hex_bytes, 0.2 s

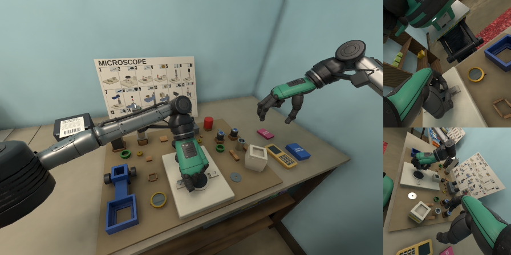R 291 255 401, 1 100 0, -97 1 23, 65, tips 15 7 125, 24 87 126, 7 87 126, -10 41 66, -21 39 60. L 4 392 244, 2 100 0, -39 0 92, 2, tips 17 -34 108, 19 -56 107, 6 -45 63, -10 -43 56, -22 -42 51. Base. Head -14 26. Camera 438, 3 61 79, 100 -5 0

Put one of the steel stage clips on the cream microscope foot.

8008008008008008005298008008008008008008008008008008008008008008008017FF83C800800800FE8800800800800800800800800800800800800800800800800800800800800
